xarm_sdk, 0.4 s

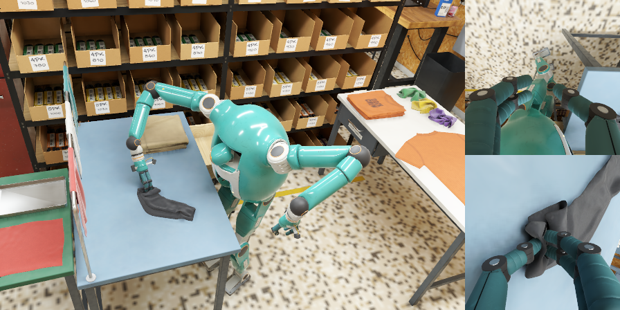R 407 -253 820, 7 58 -81, 11 80 59, 1, tips 0 -9 146, 12 9 148, -12 8 147. L 162 415 961, -11 -23 -97, 91 -41 0, 27, tips 0 23 146, 12 -21 147, -12 -21 147. Base. Camera 1125 980 2279, -55 -52 -65, -74 66 10
right.set_servo_cartesian([407.1, -252.8, 820.2, 144.0, -0.3, 172.4])
right.set_gripper_position(4)
right.move_thumb(0.0, -9.1, 145.6)
right.move_index(11.5, 9.0, 147.6)
right.move_middle(-11.5, 8.2, 147.4)
left.set_servo_cartesian([162.1, 414.7, 961.1, -179.8, 14.9, 66.1])
left.set_gripper_position(182)
left.move_thumb(0.0, 22.6, 145.7)
left.move_index(11.5, -21.5, 146.5)
left.move_middle(-11.5, -21.4, 146.7)
base.move(0.0, 0.0, 0.0)

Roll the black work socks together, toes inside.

right.set_servo_cartesian([406.9, -251.5, 819.8, 145.2, -0.4, 172.7])
right.set_gripper_position(0)
right.move_thumb(0.0, 17.9, 129.6)
right.move_index(11.5, -13.3, 136.1)
right.move_middle(-11.5, -12.3, 136.1)
left.set_servo_cartesian([162.6, 414.7, 961.3, -179.9, 14.8, 66.0])
left.move_index(11.5, -21.4, 146.4)
left.move_middle(-11.5, -21.1, 146.6)
